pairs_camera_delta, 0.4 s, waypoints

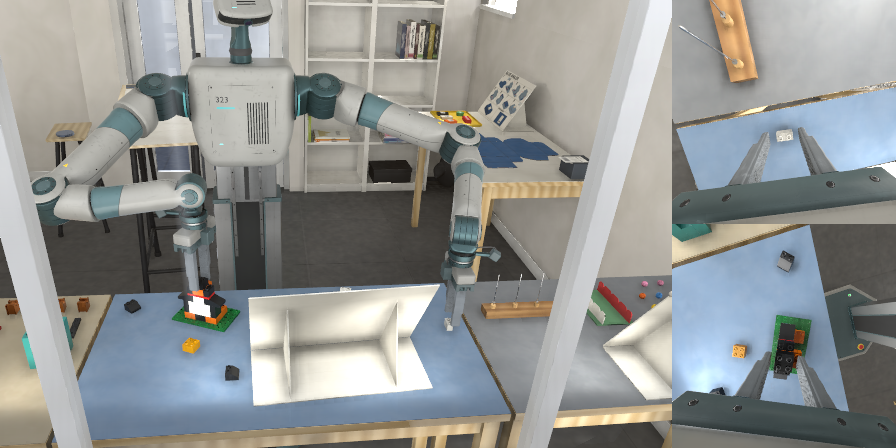R -360 150 1465, -3 89 45, 31 -42 85, 47. L 317 247 1507, -3 89 45, 7 45 -89, 52. Base. Camera 934, 3 -89 -45

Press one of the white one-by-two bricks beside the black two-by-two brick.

R: position x=-1 y=-13 z=-7 rotation rx=+0.4 ry=-1.0 rz=-0.3 grip=+2 | L: position x=-1 y=+24 z=+11 rotation rx=+0.0 ry=+0.2 rz=-0.1 | base forward=+0 left=+0 turn_left=+0.0
